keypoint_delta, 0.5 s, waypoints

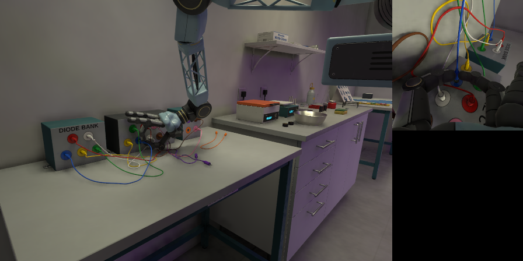R -213 277 934, -83 51 -23, -41 -83 -38, 4, tips 0 -16 159, 30 126 156, 0 11 161, -30 126 155. Camera 330, 0 24 97, 100 -2 0

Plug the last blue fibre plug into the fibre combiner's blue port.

R496500505500496495503504498t500507496i500497502m500488493r500497503
